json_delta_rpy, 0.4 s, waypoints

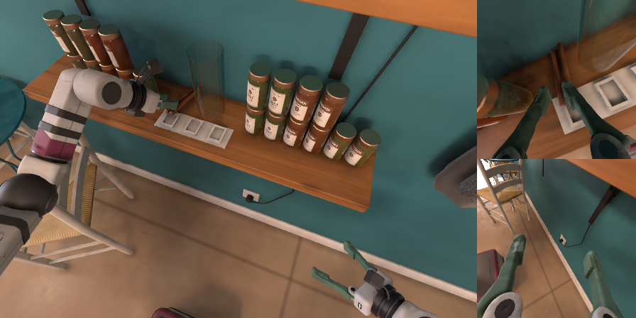R 498 -311 833, 46 73 -50, 81 -58 -9, 100. L 700 223 979, 66 -13 -74, -19 -98 0, 21. Camera 315 -126 1479, 49 18 -86, 36 -93 1

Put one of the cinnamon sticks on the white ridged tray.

{"right": {"position": {"x": 0.7, "y": 0.0, "z": -0.4}, "rotation": {"roll": 0.0, "pitch": 0.1, "yaw": 0.0}}, "left": {"position": {"x": -3.5, "y": -17.4, "z": -2.0}, "rotation": {"roll": 0.0, "pitch": 0.4, "yaw": 0.0}}}
